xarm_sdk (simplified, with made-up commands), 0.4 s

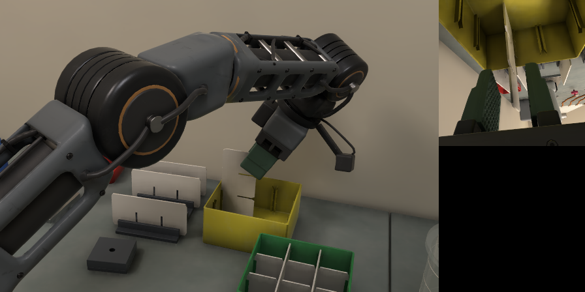R 616 14 112, -20 46 -86, -92 -39 0, 28. Base. Camera 27 -390 467, 70 57 -42, 65 -76 4
arm.set_servo_cartesian([616.2, 13.6, 112.1, -180.0, 30.2, -67.1])
arm.set_gripper_position(254)
base.move(0.0, 0.0, 0.0)

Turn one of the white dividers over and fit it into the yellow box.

arm.set_servo_cartesian([616.6, 13.4, 105.9, -180.2, 33.3, -67.2])
arm.set_gripper_position(145)
